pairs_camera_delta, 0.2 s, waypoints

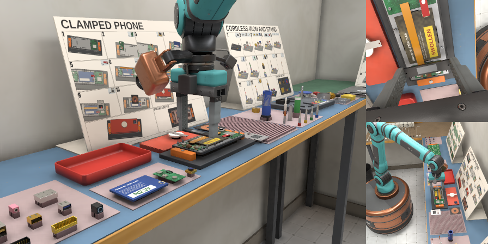R 31 12 720, 0 97 24, 76 16 -63, 69. Camera 248, -1 -97 -24

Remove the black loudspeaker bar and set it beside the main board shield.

position x=+72 y=-19 z=+65 rotation rx=-0.4 ry=+0.0 rz=-0.2 grip=-7
